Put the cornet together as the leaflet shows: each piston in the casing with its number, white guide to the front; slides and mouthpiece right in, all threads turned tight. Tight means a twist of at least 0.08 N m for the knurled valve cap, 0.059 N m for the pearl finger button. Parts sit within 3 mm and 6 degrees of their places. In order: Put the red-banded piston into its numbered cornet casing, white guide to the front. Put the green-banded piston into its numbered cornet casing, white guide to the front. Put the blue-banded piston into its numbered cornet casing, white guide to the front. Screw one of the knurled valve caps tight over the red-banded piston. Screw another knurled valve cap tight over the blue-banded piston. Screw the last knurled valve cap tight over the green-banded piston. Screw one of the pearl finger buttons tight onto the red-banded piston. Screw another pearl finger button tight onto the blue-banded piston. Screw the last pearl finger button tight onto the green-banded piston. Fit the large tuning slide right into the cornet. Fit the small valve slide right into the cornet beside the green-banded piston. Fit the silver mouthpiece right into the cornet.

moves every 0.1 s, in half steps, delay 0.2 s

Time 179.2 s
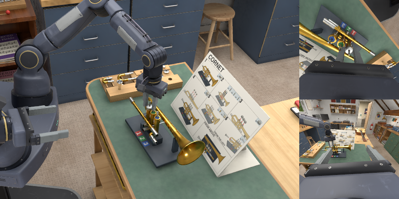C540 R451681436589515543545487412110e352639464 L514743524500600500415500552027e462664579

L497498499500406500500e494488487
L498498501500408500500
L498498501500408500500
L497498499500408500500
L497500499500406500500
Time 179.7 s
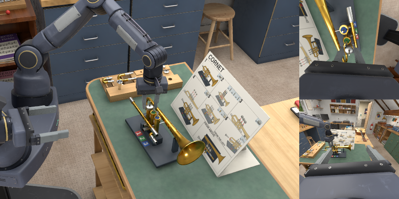C540 R451681436589515543545487412110e352639464 L514743524500600500403500475034e460660576

L498498501500406500500
L497498502500406500500
L497498499499406498500
L497498499500414500483e493490488
L498498501500448500500
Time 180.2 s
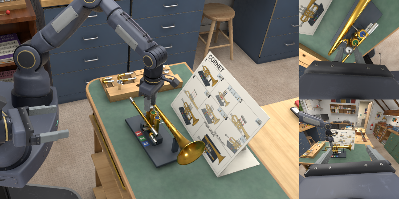C540 R451681436589515543545487412110e352639464 L514743524500600500458500409034e458655570

L504498500499492498500
L507498500499544498500
L506498501499588498500
L507498500498608497500
L506498498498610497500
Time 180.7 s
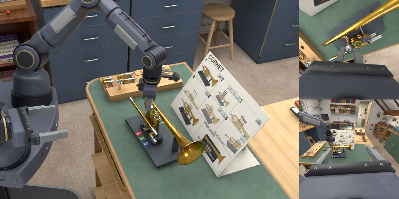C540 R451681436589515543545487412110e352639464 L513743524499600500483500402027e457655569

L505498497498612497500e512520526
L504498495499614498500
L504498495497614499500
L501498494497612499500
L500498493497614499500
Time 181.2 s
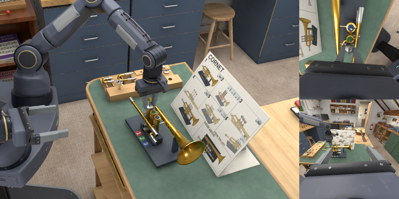C540 R451681437589515543545487412110e352639464 L514743525499600501407500463027e460659575

L498498494497608499500e510524520
L496498493497566499500
hold
hold
hold
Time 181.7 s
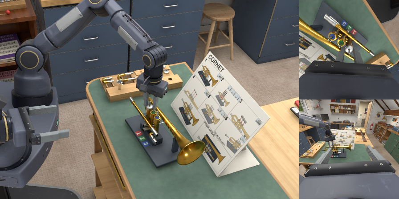C540 R451681437589515543545487412110e352639464 L514743525500600500413500550027e462664579

L497498499500500500500
hold
hold
hold
L498498501500500500500
hold
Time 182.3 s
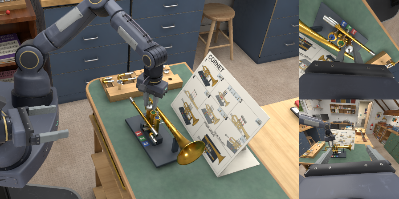C540 R451681436589515543545487412110e351639464 L514743525500600501414500550027e462664579

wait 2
L497498499500500500510
L496498498500504500507
L494498494498502501500
L496498493497468499500
L497498492499430498500
L498498497500410500500
L497498499500406500500
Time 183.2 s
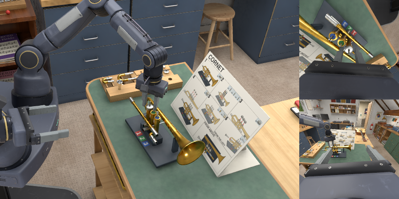C540 R451681437589515543545487412110e352639464 L514743524500600500407500536034e462664579

L498498501500408500500
L498498501500408500500e493486488
L498498501500406500500
L498498501500406500500
L498498501499408498500
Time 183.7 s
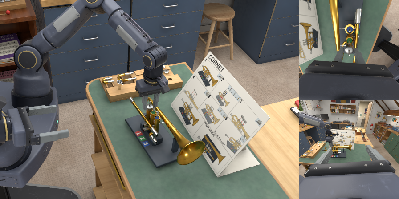C540 R451681436589515543545487412110e352639464 L514743524500600500413500451034e460659574

L497498502499408498500
L496498500500408500500e493490485
L497498499500414500483
L498498501500448500500
L503496501499490498500
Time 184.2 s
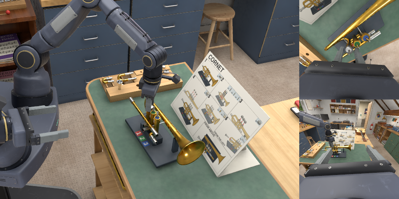C540 R451681436589515543545487412110e352639464 L514743524500600500482500402034e457655570

L507496503499544498500
L507496500499588498500
L507496500499610498500
L506496498498612497500
L505496497498612497500e512520526
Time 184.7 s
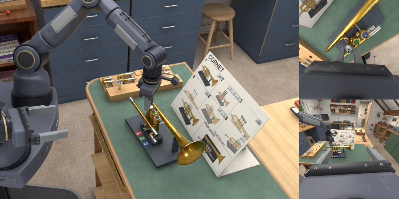C540 R451681436589515543545487412110e351639464 L513743524499600500455500411027e457655570

L504496495499612498500
L503496493497614499500
L502496492497614499500
L500496493497616499500
L497496492497608499510
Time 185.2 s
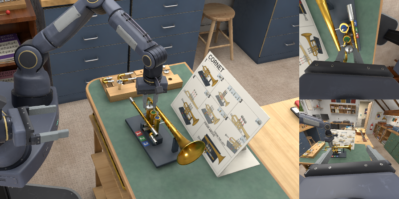C540 R451681437589515543545487412110e352639464 L514743525500600501400500493027e460660576

L497496492498570501507e509518514
L496496493498522501500
L496498493497470499500
L496498493497430499500
L498498497497412499500
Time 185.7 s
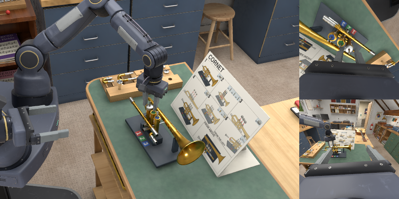C540 R451681437589515543545487412110e352639464 L514743525500600501412500548034e462664579

L498498501500408500500
L498498501500410500500
L498498501500408500500e493488488
L498498501500408500500
L498498501500406500500
